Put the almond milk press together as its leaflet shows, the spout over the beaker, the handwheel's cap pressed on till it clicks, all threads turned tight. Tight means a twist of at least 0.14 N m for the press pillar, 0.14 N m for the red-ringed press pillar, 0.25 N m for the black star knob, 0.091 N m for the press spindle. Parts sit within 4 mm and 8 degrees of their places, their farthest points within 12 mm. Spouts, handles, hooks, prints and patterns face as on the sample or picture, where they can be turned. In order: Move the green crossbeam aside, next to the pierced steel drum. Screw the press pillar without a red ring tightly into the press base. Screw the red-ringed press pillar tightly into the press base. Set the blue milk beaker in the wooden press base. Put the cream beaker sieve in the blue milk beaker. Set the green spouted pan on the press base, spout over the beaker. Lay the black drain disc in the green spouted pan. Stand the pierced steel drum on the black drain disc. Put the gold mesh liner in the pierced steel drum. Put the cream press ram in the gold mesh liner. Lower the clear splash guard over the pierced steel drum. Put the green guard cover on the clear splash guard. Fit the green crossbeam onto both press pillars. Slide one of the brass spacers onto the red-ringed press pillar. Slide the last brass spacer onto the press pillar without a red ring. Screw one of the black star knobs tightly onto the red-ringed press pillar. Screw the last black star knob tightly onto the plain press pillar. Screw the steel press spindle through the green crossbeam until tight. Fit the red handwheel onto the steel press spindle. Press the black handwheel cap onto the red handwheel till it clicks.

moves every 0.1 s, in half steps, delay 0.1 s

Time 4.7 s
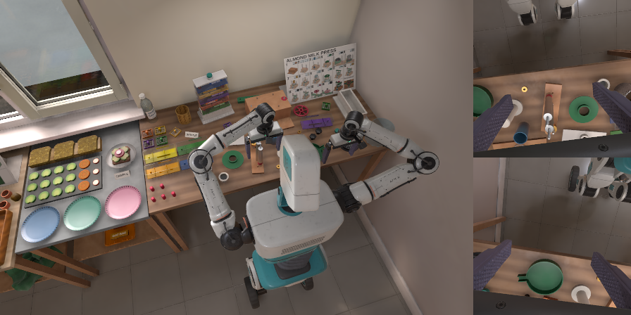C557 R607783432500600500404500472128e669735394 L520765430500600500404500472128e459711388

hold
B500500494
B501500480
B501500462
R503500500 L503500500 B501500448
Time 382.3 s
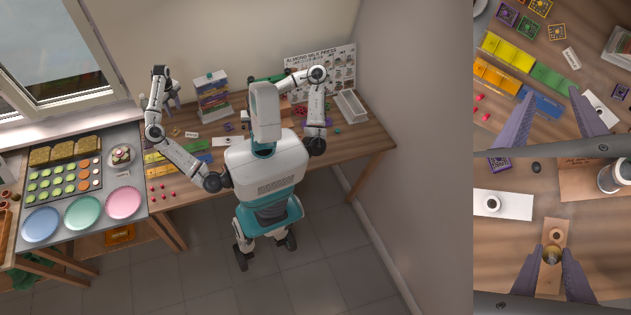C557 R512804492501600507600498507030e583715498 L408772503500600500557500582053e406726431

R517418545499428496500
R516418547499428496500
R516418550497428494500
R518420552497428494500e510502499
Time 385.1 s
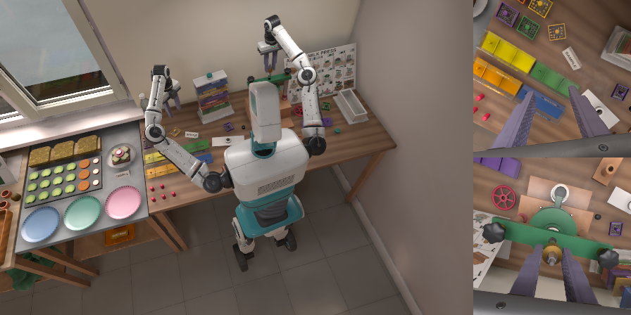C557 R535757559500600500406500466030e572720501 L408771503500600500557500582053e406726431

hold
R500502500500496500500
R501506499500490500500
R501508499500488500500
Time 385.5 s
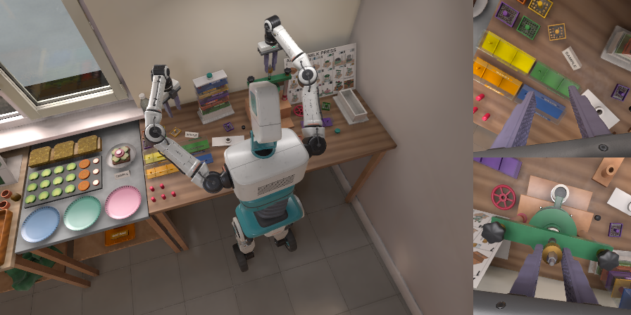C557 R535757559500600500407500464030e572720501 L408772503500600500557500582053e406726431

R500508500
R500510500
R499510499
R500510500
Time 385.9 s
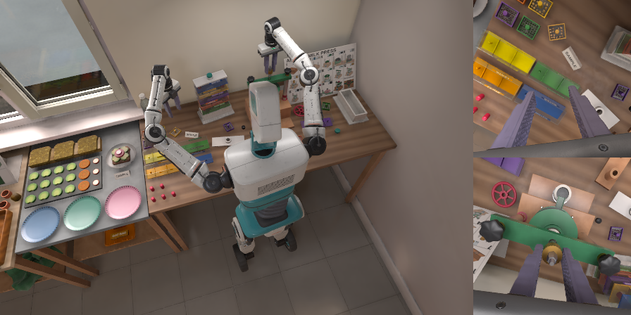C557 R536759559500600500409500460030e574721502 L408772503500600500557500582053e406726431

R500510500
R500510500
R500510500
R500510500
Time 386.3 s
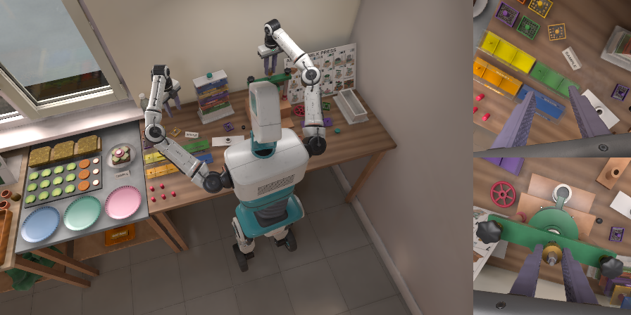C557 R535762559500600500409500460030e576721502 L408772503500600500557500582053e406726431

R500510500
R499510499
R500510500
R500510500
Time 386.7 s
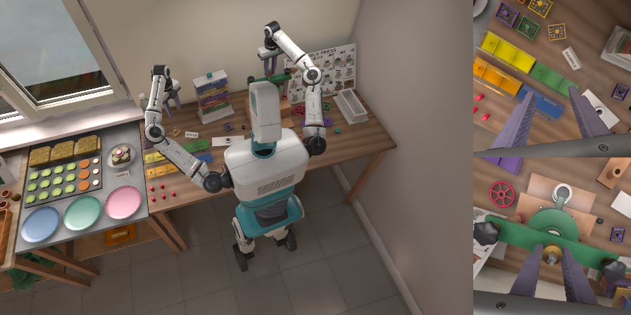C557 R535764559500600500409500460030e578722503 L408772503500600500557500582053e406726431

R501510499
R501510499
R500510500
R500508500
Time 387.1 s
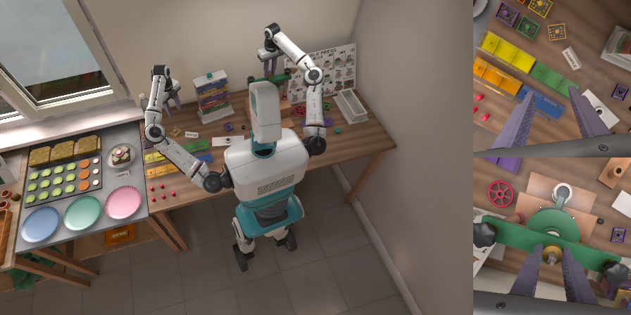C557 R535767559500600500409500460030e580723503 L408772503500600500557500582053e406726431

hold
hold
R500504500500546500500
R500504500500592500500
R500504500499608501500
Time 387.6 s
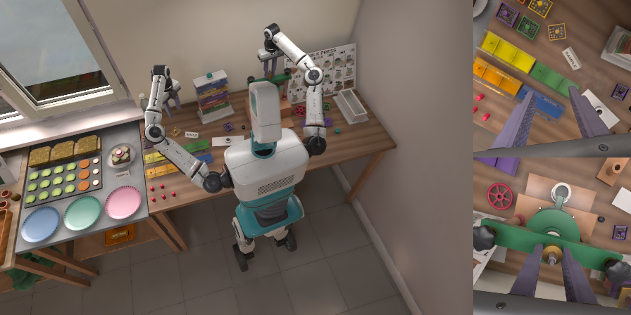C557 R535767559500600500404500472030e580723503 L408772503500600500557500582053e406726431

R500504500499608501500e499490493
R500504500500610500500
R500504500500610500500
R500502500500610500500
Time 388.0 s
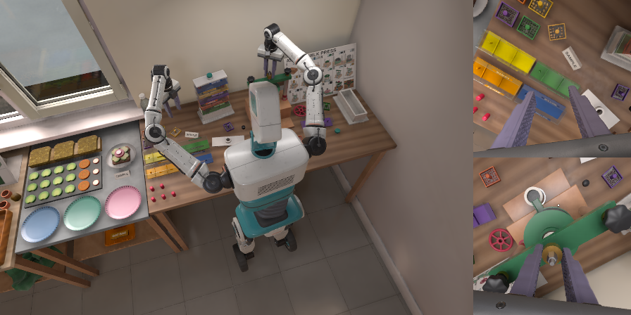C557 R535767559500600500414500551030e579721502 L408772503500600500557500582053e406727431

R500502500500610500500
R500502500500610500500
R500502500500610500500e498488491
R500502500500610500500
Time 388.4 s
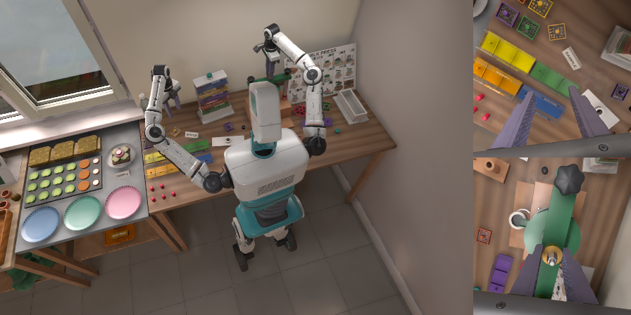C557 R535767559500600500479500598030e579720501 L408772503500600500557500582053e406727431

R500502500500608500500
R500502500500608500500
R500502500500608500500
R500502500500610500500
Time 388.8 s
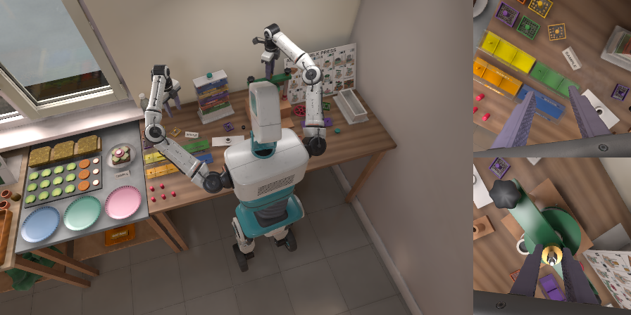C557 R535767559500600500558500582030e578718500 L408772503500600500557500582053e406727431

R500502500500610500500
R500502500500608500500
R500502500500608500500e506504503
R500502500500610500500
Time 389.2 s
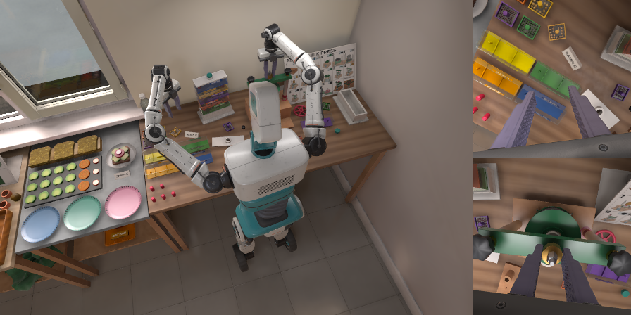C557 R535767559500600500599500513030e577717499 L408772503500600500557500582053e406727431

R500502500500610500500
R500502500500608500500e503502500
R500502500500608500500
R500502500500610500500e501502501
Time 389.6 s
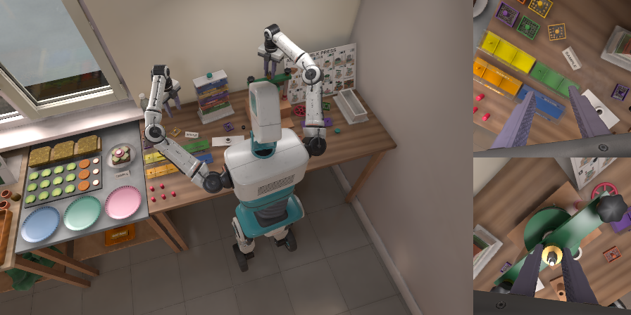C557 R535767559500600500577500436030e578717499 L408772503500600500557500582053e406727431

R500502500500610500500
R500502500500608500500e501502501
R500502500500608500500
R500502500500610500500
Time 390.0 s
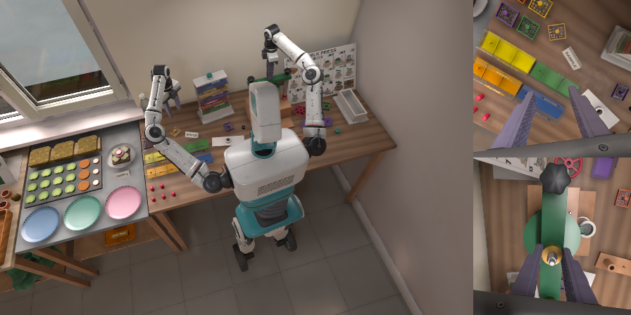C557 R535767559500600500505500400030e578717500 L408772503500600500557500582053e406727431

R500502500500602500510
R500502500500562500500
R500502500500522500500
hold
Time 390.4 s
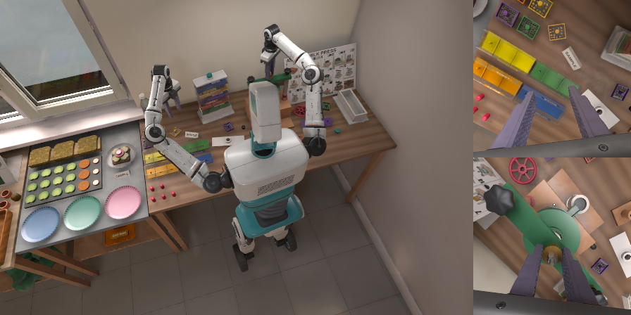C557 R535768559500600500441500419036e577716499 L408772503500600500557500582053e406727431

R500498500
hold
hold
hold
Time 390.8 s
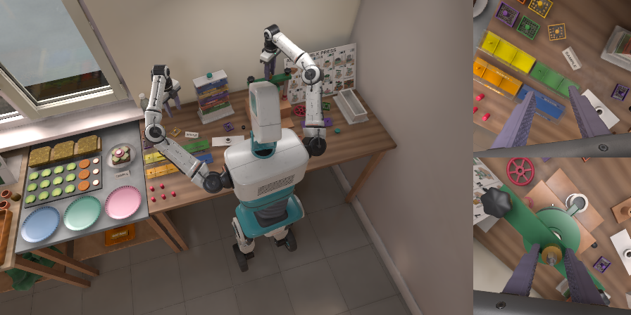C557 R535768559500600500440500420040e577716499 L408772503500600500557500582053e406727431

R500500500500454500500
R500500500500408500500
R500500500500392500500
R500500500500390500500
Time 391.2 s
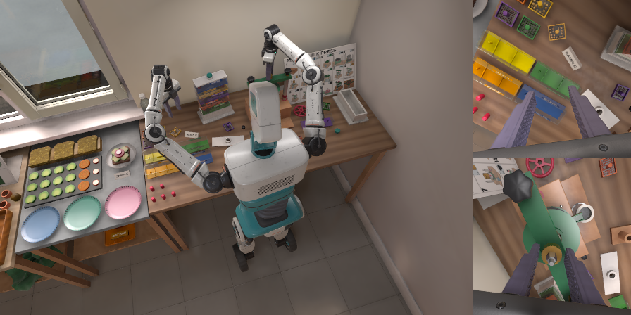C557 R535768559500600500480500402040e578717499 L408772503500600500557500582053e406727431

R500502500500390500500
R500500500500390500500
R500500500500390500500
R500500500500390500500
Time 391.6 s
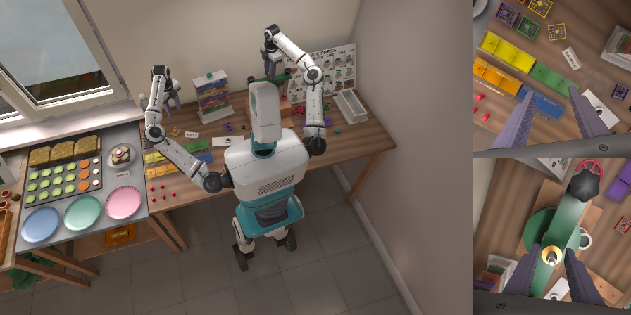C557 R535768559500600500559500419040e579720501 L408772503500600500557500582053e406727431

R500500500500390500500
R500500500500390500500
R500502500500390500500
R500500500500390500500e501502501
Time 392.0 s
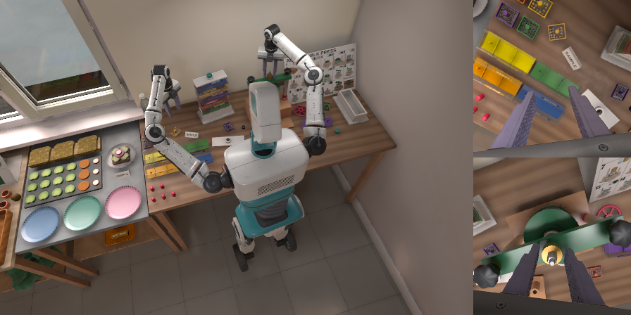C557 R535768559500600500600500500040e580723503 L408772503500600500557500582053e406727431

R500500500500390500500
R500500500501390501500
R500502500500390500500
R501500501500390500500
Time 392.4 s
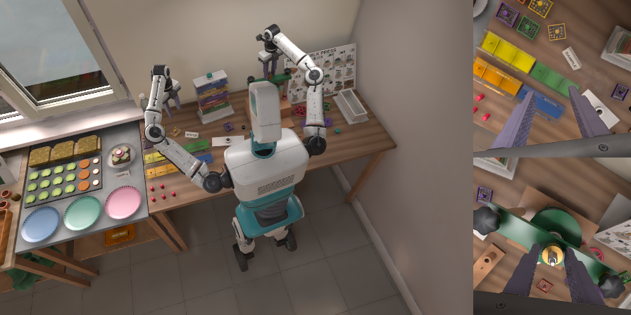C557 R535768559500600500575500566040e581723503 L408772503500600500557500582053e406726431

R499500501500390500500
R500500500500392500500
R500500500500392500500
R500500500500390500500e501502499
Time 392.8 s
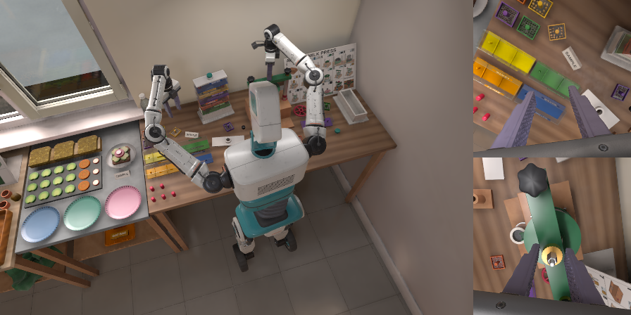C557 R535768559500600500502500600040e580725505 L408772503500600500557500582053e406726431

R500500500500390500500
R500500500500390500500
R500500500500390500500
R500500500500390500500
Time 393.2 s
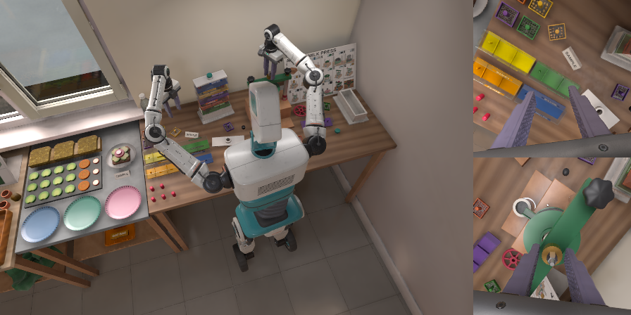C557 R535768559500600500427500569040e581726505 L408772503500600500557500582053e406727431

R500500500500390500500
R500500500500390500500
R500500500500390500500
R500500500500398500500
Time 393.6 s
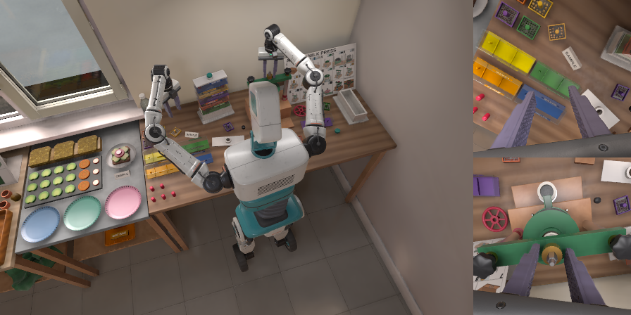C557 R535768559500600500402500482040e581728506 L408772503500600500557500582053e406726431

R500500500500436500500
hold
R500500500501496499500
R500500500501500499485
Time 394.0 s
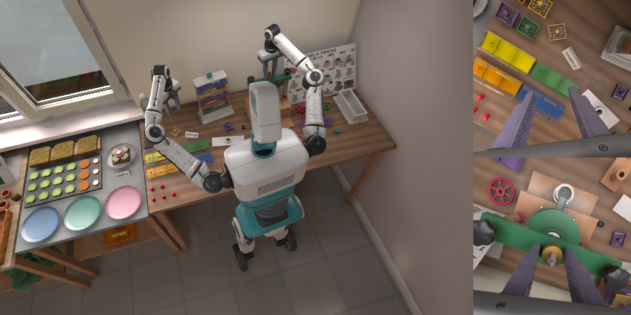C557 R535768559500600500411500455040e581729506 L408772503500600500557500582053e406726431

hold
hold
hold
hold
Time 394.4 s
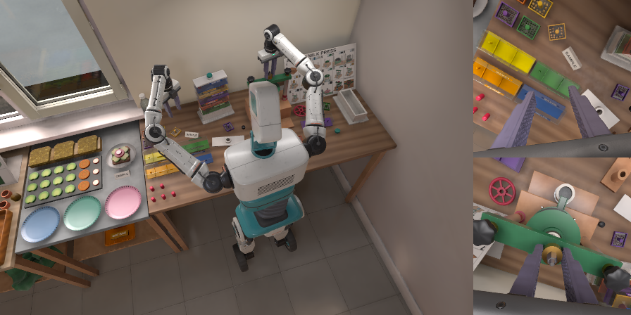C557 R535768559500600500411500455030e581729506 L408772503500600500557500582053e406726431

hold
R500500500499500501493
R500500500500500500504
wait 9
R500500500499544501500e499492496
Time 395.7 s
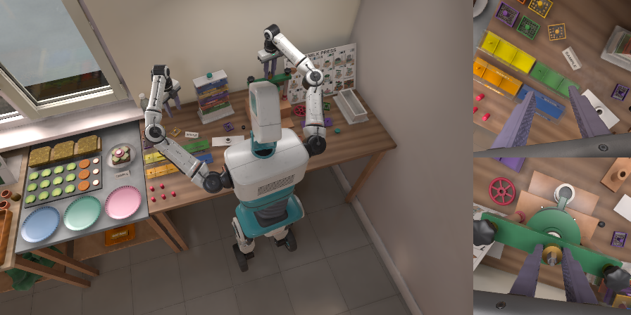C557 R535768559500600500411500455030e581729506 L408772503500600500557500582053e406726431

R500500500499588501500
R500500500500602500500
R500500500500602500500
R500500500500604500500
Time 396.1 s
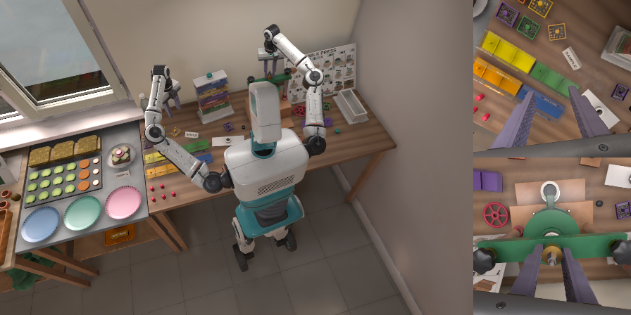C557 R535768559500600500400500505030e580727505 L408772503500600500557500582053e406727431

R500500500500604500500
R500500500501604501500
R500500500501604501500
R500500500500604500500e500490494
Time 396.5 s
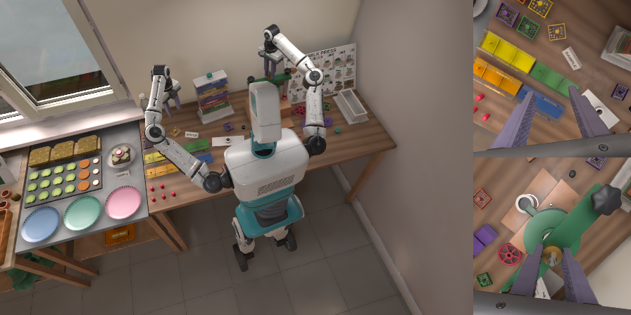C557 R535768559500600500433500574030e581727505 L408772503500600500557500582053e406727431

R500500500500604500500
R500500500501604501500
R500500500500604500500
R500500500500604500500
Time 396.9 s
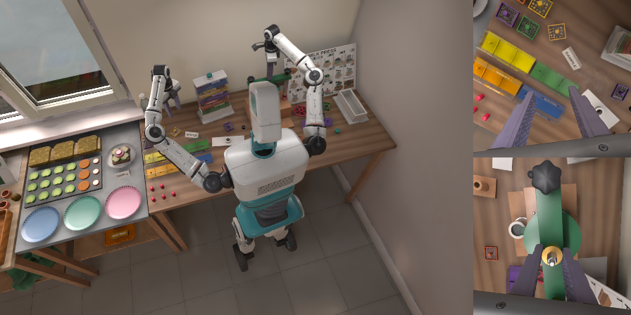C557 R535768559500600500505500600030e581725504 L408772503500600500557500582053e406726431

R500500500500604500500
R500500500500604500500e499488493
R500500500500604500500
R500500500500604500500
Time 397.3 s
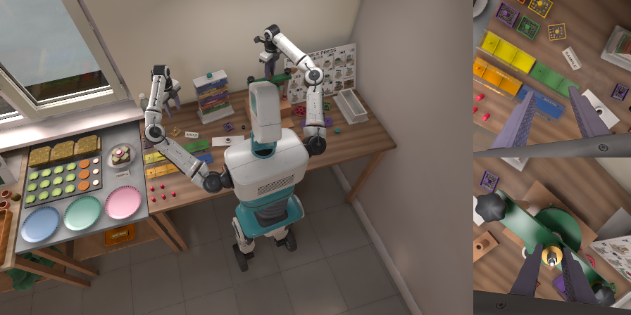C557 R535768559500600500574500567030e580724504 L408772503500600500557500582053e406727431

R500500500500604500500
R500500500500604500500
R500500500500604500500
R500500500500604500500
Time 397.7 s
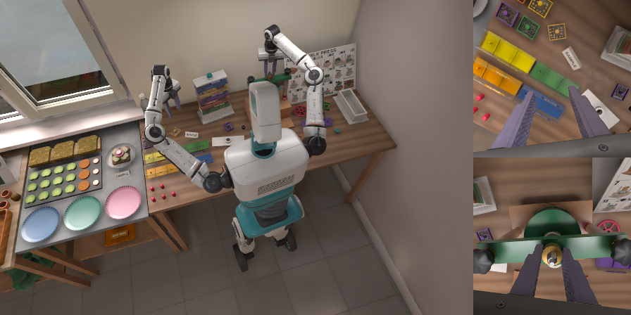C557 R535768559500600500599500485030e580722503 L408772503500600500557500582053e406727431

R500500500500604500500
R500500500500604500500e496488493
R500500500500598500500
R500500500500574500500
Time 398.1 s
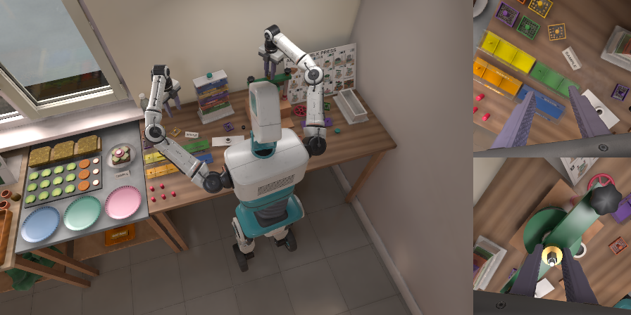C557 R535769559500600500566500425030e580720502 L408772503500600500557500582053e406727431

R500500500500548500500
R500500500500536500500
R500500500500534500500
R500500500500534500500
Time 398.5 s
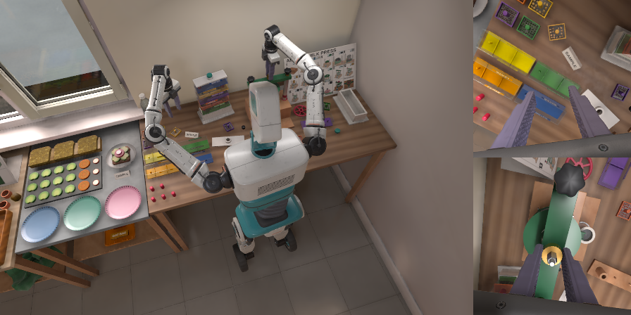C557 R535769559500600500528500404030e580719501 L408772503500600500557500582053e406727431

R500500500500540500500
R500500500500564500500
R500500500500588500500
R500500500500600500500
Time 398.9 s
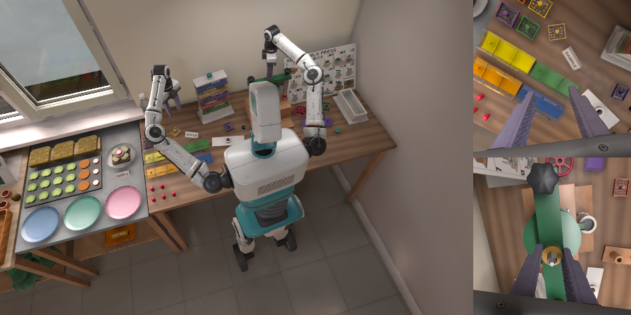C557 R535769559500600500493500400030e579719500 L408772503500600500557500582053e406727431

R500500500500596500510e492488491
R500500500500560500500
R500500500500522500500
hold
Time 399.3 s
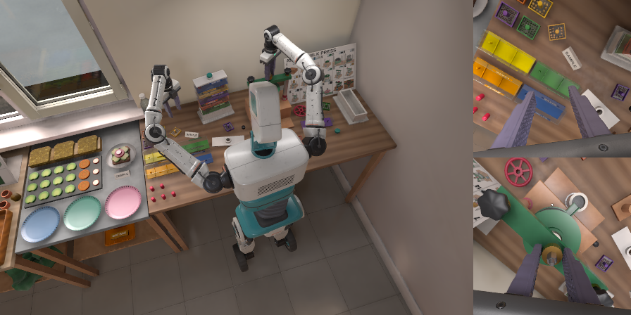C557 R535769559500600500435500424040e578717499 L408772503500600500557500582053e406727431

hold
hold
R500500500500456500500
R500500500500412500500
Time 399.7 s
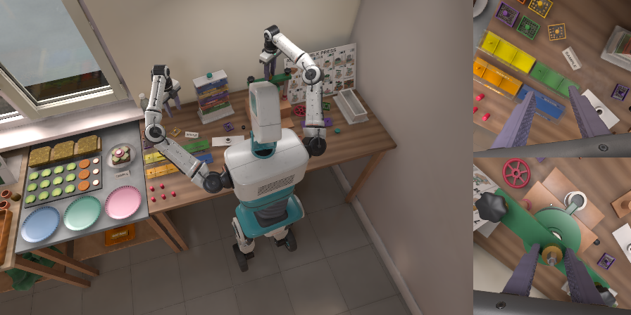C557 R535769559500600500437500422040e578717499 L408772503500600500557500582053e406727431

R500500500500396500500
R500500500500396500500
R500500500500396500500
R500500500500396500500
